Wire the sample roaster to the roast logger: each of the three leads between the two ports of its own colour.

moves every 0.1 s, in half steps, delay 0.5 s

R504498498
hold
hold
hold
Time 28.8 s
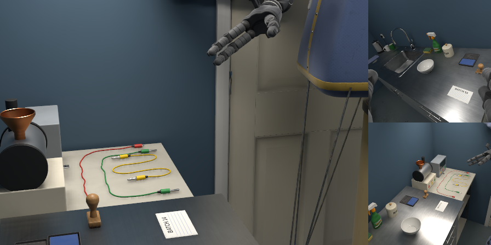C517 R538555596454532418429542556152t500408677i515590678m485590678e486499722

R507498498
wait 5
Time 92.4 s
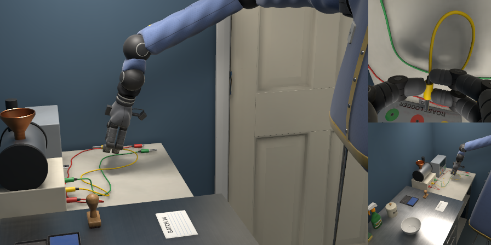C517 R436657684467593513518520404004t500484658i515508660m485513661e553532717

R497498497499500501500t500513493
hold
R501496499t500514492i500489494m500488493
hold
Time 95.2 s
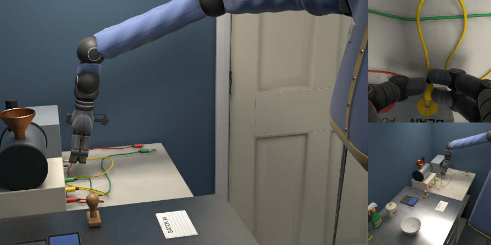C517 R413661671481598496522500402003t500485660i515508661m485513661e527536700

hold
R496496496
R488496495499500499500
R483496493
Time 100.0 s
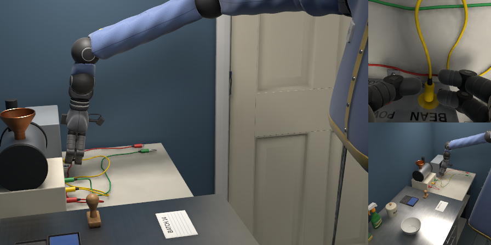C517 R409661670481598495522500403018t500479659i515519660m485520660e524537698

Rt500499499i500495500m500500499
Rt500500499i500500499m500498499
Rt500504497i500498498m500495498
hold
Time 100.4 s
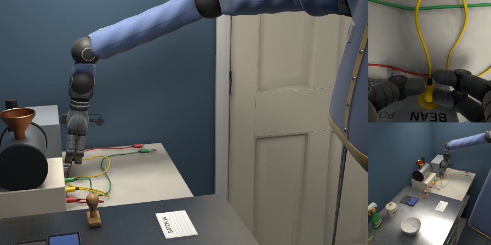C517 R409661670481598495522500403008t500484659i515513660m485514660e524537698

hold
R500498497t500504498i500498499m500495498
R497498497t500505498i500497499m500494498
R496496496m500494497
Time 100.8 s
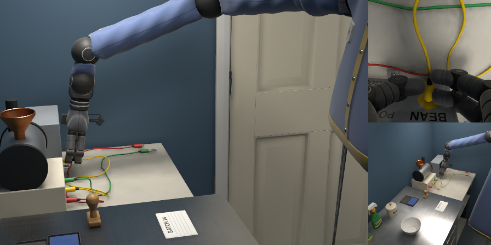C517 R409661670481598495522500403006t500484659i515510660m485514660e524537698

R491496495
R488498495t500506497i500496498m500493497
R487498494
R487498494t500507496m500492496
R484498494
R484498494t500508496i500494497m500491496
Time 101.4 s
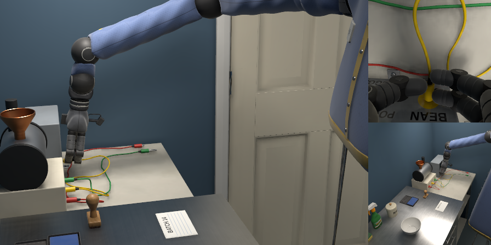C517 R409661670481598495523500403004t500485658i515510659m485514661e524537698

R484498494
R484498494
R483498493t500509495i500492496m500490495
R481498494
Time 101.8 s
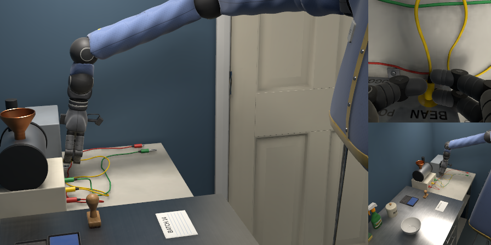C517 R408661670482598495522500403004t500485658i515510659m485514661e523537697

R481498494t500510494m500489494
hold
Rt500511494i500491496m500488494
hold
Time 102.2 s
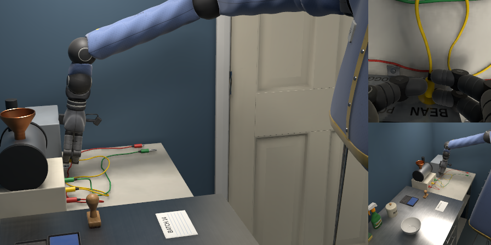C517 R407661670482598495523500403005t500485658i515511660m485514661e522537696

R487498494t500512493i500490495
R498498496
R504498498t500513493i500489495m500487494e501496501
hold
R500498494t500514492i500489494m500486493
hold
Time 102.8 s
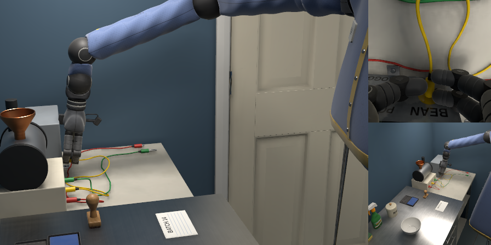C517 R407661670482598495523500403005t500486658i515511659m485515661e521537695

Rt500515491i500488494m500485492
hold
Rt500516490i500487493
R500498497t500514491i500489494m500486492
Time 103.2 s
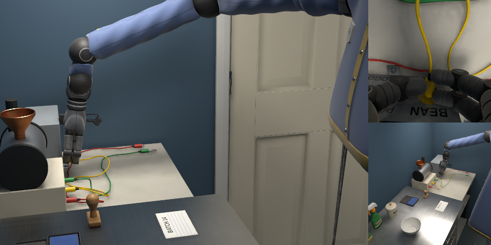C517 R407661670481598495523500403004t500485658i515510660m485514661e522536697

R499496499t500507495i500497497m500493495
Rt500496499i500506499m500503498
Rt500492501i500510500m500507499
Rt500491501i500511501m500507499
Ri500507501m500507500
R498494493t500498500i500502501m500506501
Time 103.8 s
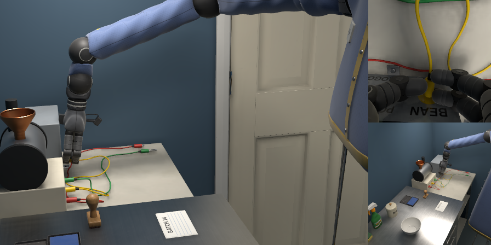C517 R407661670481598495523500403004t500485659i515510660m485514661e522536696

hold
R501494493
R505496494
R508496497
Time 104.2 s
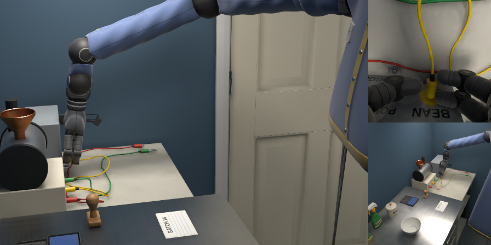C517 R407661670481598495523500403019t500478659i515520660m485519659e522536696

R510496498m500502501
R510496498m500499501
Rm500498500
R504496498m500497500
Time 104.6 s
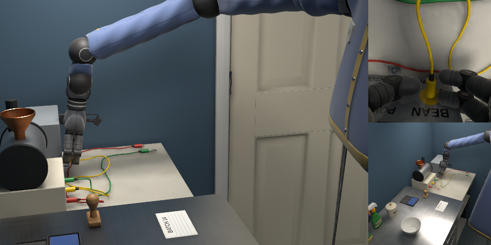C517 R407661670481598495523500403022t500477659i515521660m485522659e522536697

hold
hold
hold
Rt500503500i500496500m500496500
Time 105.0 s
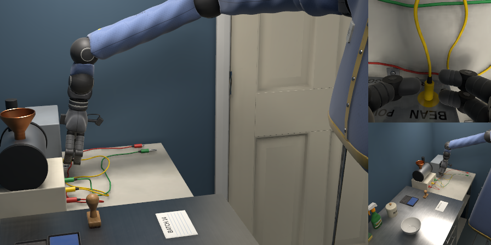C517 R408661670481598495522500403023t500477659i515521660m485524661e523536697

Rt500505500i500495500m500495500
Ri500495500m500494500
Rt500504500i500494500m500494500
Rt500503500i500495500m500494500
Rt500504500i500494500m500494500
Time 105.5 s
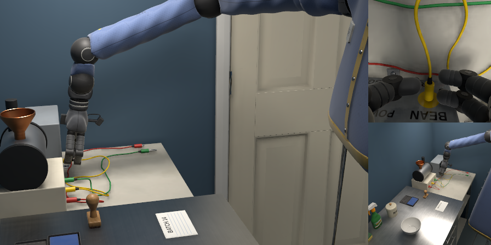C517 R409661670481598495522500403021t500477659i515521660m485521660e524536698

Rt500504500i500494500m500500499
Rt500500499i500498500m500498499
Rt500505497i500496498m500493497
Rt500503498i500498498m500494498
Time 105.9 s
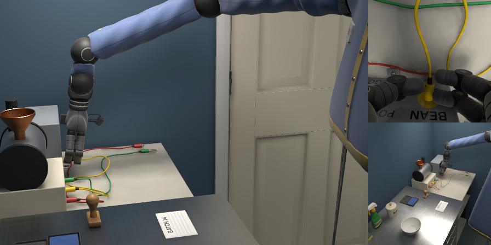C517 R409661670481598495522500403009t500482659i515514661m485514661e524536698

Ri500498498
Rt500504498i500497498m500494497
Rm500493497
Rt500505498
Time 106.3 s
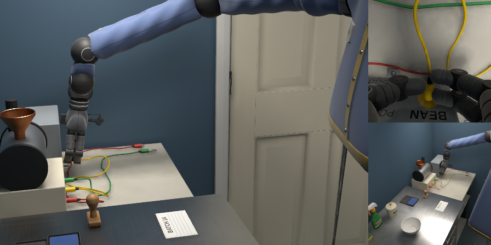C517 R409661670481598495522500403005t500484659i515510661m485514661e524536698

hold
Rt500506497i500496498m500492496
hold
Rt500507496m500491496
hold
Rt500508495i500495497m500490495
hold
hold
Rt500509495i500494497m500489495
hold
Rt500510494i500493496m500488494
hold
Rt500511493i500492495m500487493
hold
hold
Rt500513493i500491495m500486493
hold
hold
Rt500514491i500489494m500484492
hold
hold
Rt500516490i500488493m500483491
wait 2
Rt500517489i500487492m500482490
R497500497
R494500498
R491498495t500518488i500486491m500481489
R488500495
R486500495
R483498495t500519487i500485491m500479489
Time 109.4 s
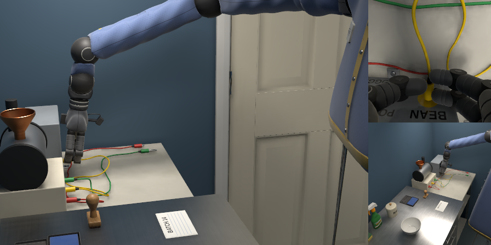C517 R409661670481598495523500403003t500485659i515509660m485514662e524536698

R481498494
R480500493t500520486i500484490m500479488
R477500493
R474498493
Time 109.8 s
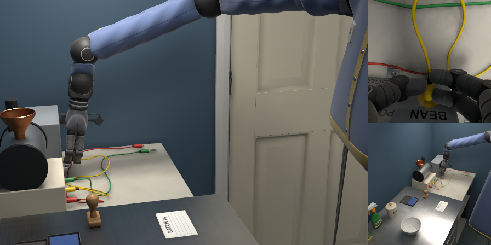C517 R409661670482598495523500403003t500485659i515509660m485514662e523536697

hold
hold
R491498498
R504498498
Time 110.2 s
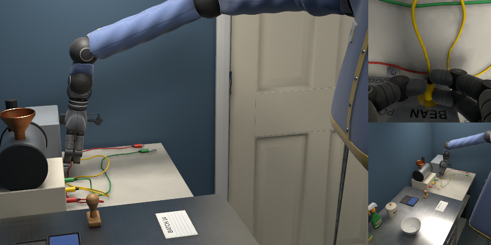C517 R408661670482598495523500403003t500485659i515509660m485514662e522537696

R506498500
R501498496
hold
hold
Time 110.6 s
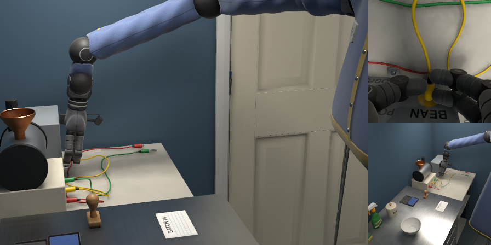C517 R408661670482598496523500403003t500485659i515509660m485514662e522537696

R498498496t500518488i500487491m500481489
R498498496t500507494i500497496m500492494
Rt500495499i500510499m500505497
Rt500490501i500514500m500509498
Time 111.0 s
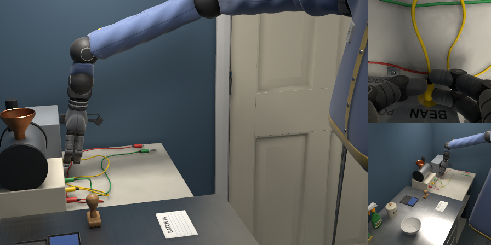C517 R408661670481598495522500403003t500485659i515509660m485514662e523536697

Rt500489502i500515501m500510499
R500496497t500493501i500508501m500507501
Rt500498500i500502501m500502501
R504494498
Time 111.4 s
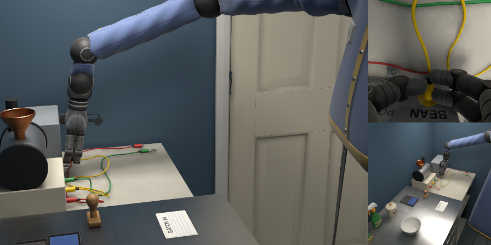C517 R408661670481598495522500403004t500485658i515509659m485514661e523536697

R516484503
R529472510500504500500
R545464521499526501500
R559462533499554504500
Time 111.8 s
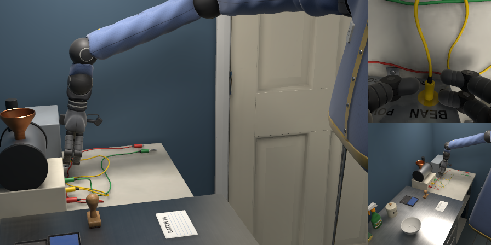C517 R408661670481598495522500403026t500475659i515523660m485523660e523537697

R568466541496576513500e580498555
R565474542497586521500e588502554
R560480540494590527500e589506550
R555486538492590530500e583512542
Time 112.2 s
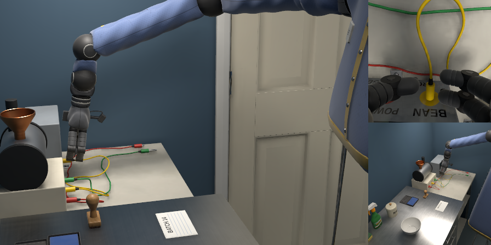C517 R411658671481598496520500402025t500475659i515523660m485523660e526535699

R552490538488590529500e573508535
R550490537482590527500
R549490538474590520500
R548492540470590513500
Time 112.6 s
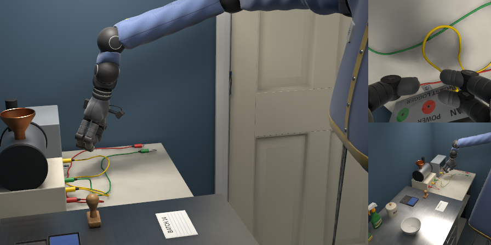C517 R423653679473596505473497404025t500475659i515523660m485523660e543534711

R543494541469590502500
R542494543467590492500e490496496
R541496542469588483500
R542496543470590476500
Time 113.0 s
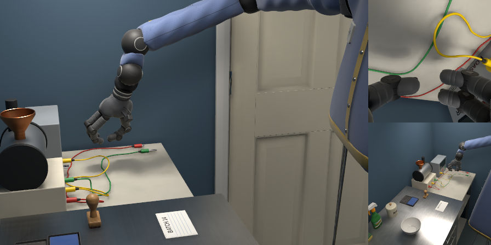C517 R435650689461590520418476449025t500475659i515523660m485523660e558535719

R544500544476588470500
R547500547483588468500e436498473
R548504545490580469500e436484473
R543502541497568476500e443472476
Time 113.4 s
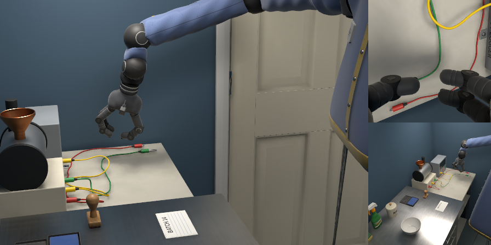C517 R444650699474595520405471515025t500475659i515523660m485523660e562536720

R539504535502550483500e462474482
R531504525504534490500e475482489
R519502512e485492492
R506498502501504499500
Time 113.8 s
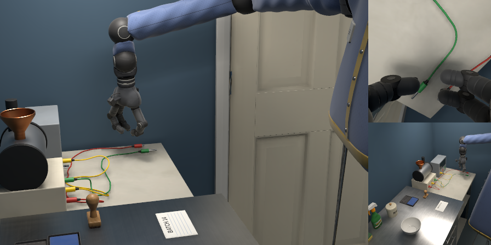C517 R454651708503599510431495572025t500475659i515523660m485523660e555536717

hold
hold
R503510500e487502494
R504526501501502501500e481496491
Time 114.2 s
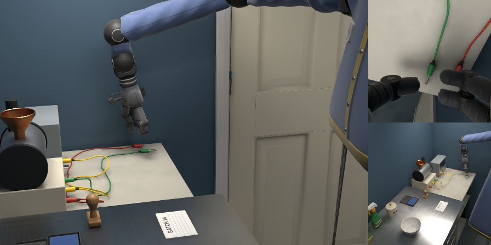C517 R461653715516598507458501591025t500475659i515523660m485523660e549530715

R504544504501504501500
R506558505501504501500
R510566506501504499500
R506558505
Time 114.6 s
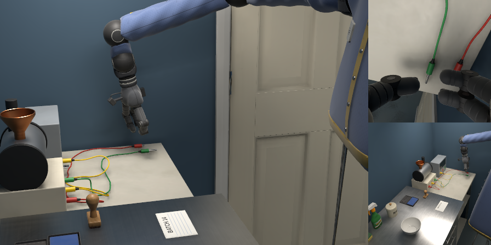C517 R461653715517598507458501591025t500475659i515523660m485523660e548529714

R503544500
R504528498
R504510498
R503504497i500501501
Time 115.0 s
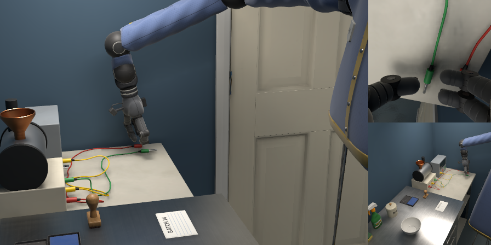C517 R462664717517598507460500592025t500475659i515523660m485523660e545531713

hold
R503502497500500500500i500501502
hold
hold
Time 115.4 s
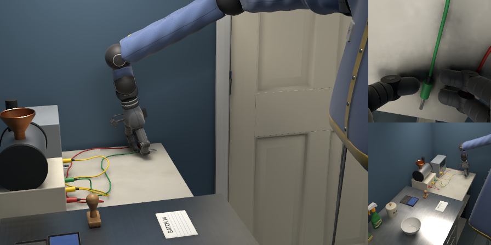C517 R462672718518598508461500592025t500475659i515522659m485523660e543536711

R503498497t500505500i500498502m500496500
R503496497499500499500t500506500i500497502m500495500
R503496497i500496501m500495500
R504496496t500504500i500496501m500495500
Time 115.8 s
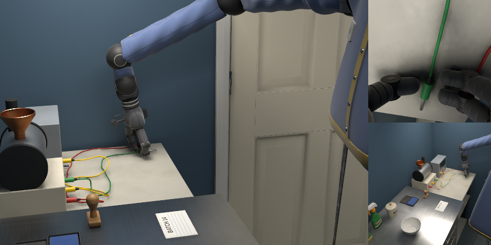C517 R462672717517598508461499592025t500475659i515522659m485523660e543536711

Rt500503500i500496501m500495500
Rt500503500i500496501m500495500
Rt500504500i500496501m500495500
Rt500504500i500496501m500495500
